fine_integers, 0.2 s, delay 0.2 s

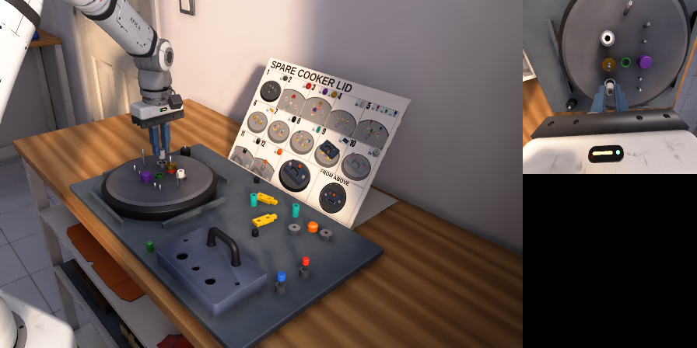R 630 110 96, 0 1 -100, -94 33 1, 15. Base. Camera -113 -517 557, 79 38 -48, 45 -89 3
62985,10988,9603,-18176,25611,138,1466,0,0,0

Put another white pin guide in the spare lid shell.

63000,10990,9076,-18174,25591,142,8,13,0,-3
